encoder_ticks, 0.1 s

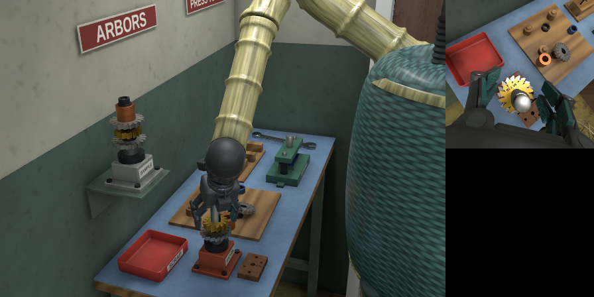R joints 129 -17 65 117 96 67 152, 443 248 144, 42 -19 -89, -44 -90 -1, 79. Torso joints 664. Camera -290 872 774, 67 -61 -42, -68 -73 -3
3511,1852,2784,3382,3145,2806,3776,79,664

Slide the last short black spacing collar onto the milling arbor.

3526,1866,2804,3384,3165,2819,3760,50,664
